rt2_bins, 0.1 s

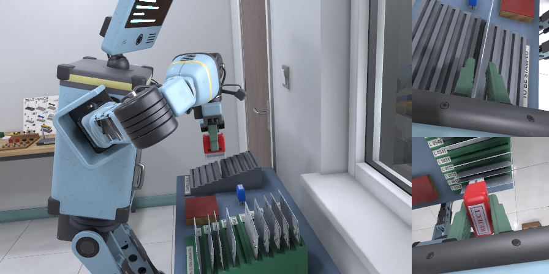R 320 -270 370, 1 1 -100, -1 -100 -1, 26. L 371 415 172, 6 -74 -67, -100 -2 -7, 18. Base. Camera 260 -1280 681, 4 96 -27, 99 -6 -8

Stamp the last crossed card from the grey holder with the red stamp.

0 128 128 128 128 128 128 255 128 132 127 131 128 128 213 128 128 128
